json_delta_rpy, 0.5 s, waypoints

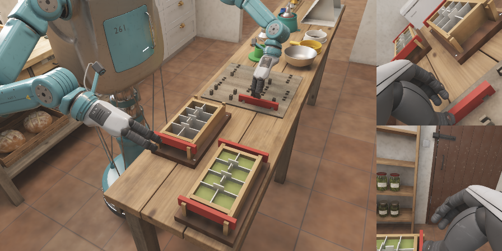R 558 -341 1059, 37 51 -78, 92 -29 24, 30, tips 15 24 124, 24 70 125, 6 69 125. L 540 222 867, 0 0 -100, -16 99 0, 22, tips 15 -28 125, 24 -65 125, 7 -65 125. Base. Camera 939 -640 1479, -51 58 -63, 78 62 -6

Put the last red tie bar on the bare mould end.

{"right": {"position": {"x": 0.1, "y": -0.2, "z": 0.0}, "grip": 0.31, "thumb": {"thumb_x": 0.2, "thumb_y": 0.5, "thumb_z": 0.0}, "index": {"index_x": 0.0, "index_y": 0.1, "index_z": 0.0}, "middle": {"middle_x": 0.0, "middle_y": 0.1, "middle_z": 0.0}}, "left": {"position": {"x": 0.3, "y": -0.6, "z": -27.6}, "rotation": {"roll": 0.1, "pitch": -0.1, "yaw": 0.1}, "thumb": {"thumb_x": 0.1, "thumb_y": 0.3, "thumb_z": 0.0}, "index": {"index_x": 0.0, "index_y": -0.1, "index_z": 0.0}, "middle": {"middle_x": 0.0, "middle_y": -0.1, "middle_z": 0.0}}, "base": {"forward": -0.1, "left": 0.0, "turn_left": 0.0}}
